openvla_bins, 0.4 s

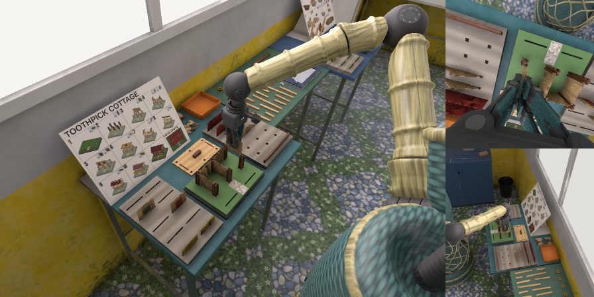R 40 -31 1047, -2 68 73, -61 57 -55, 3. Camera 890, 3 -69 -72

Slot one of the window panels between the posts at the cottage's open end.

128 133 134 128 128 128 0
